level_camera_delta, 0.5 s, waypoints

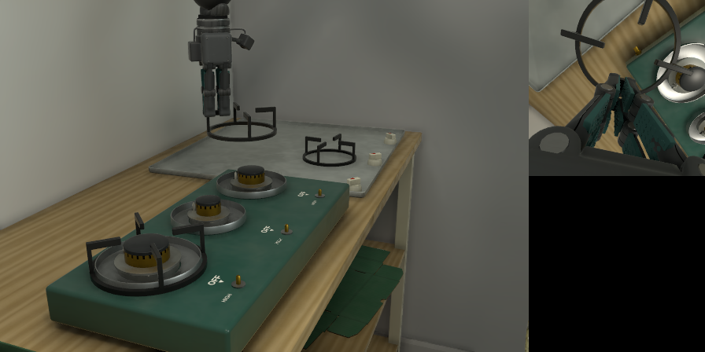R -100 229 1114, -1 100 0, 25 1 -97, 6. Camera 417, 0 32 95, 100 1 0

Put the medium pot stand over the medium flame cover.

R520499366499488499494
